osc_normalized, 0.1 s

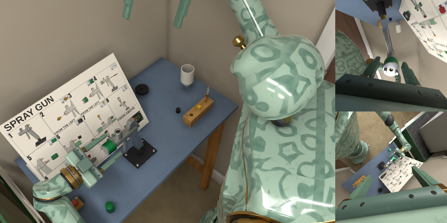R 390 -107 554, 16 41 -90, 72 57 39, 110. L 500 15 170, -42 -91 0, 82 -38 43, 60. Base. Camera 188 394 905, 20 -59 -78, -95 -32 0

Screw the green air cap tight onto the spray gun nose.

[0.000, 0.000, 0.000, 0.000, 0.000, 0.000, -1.00, 0.000, 0.000, 0.000, 0.124, 0.274, -0.001, -0.09, 0.000, 0.000, 0.000]
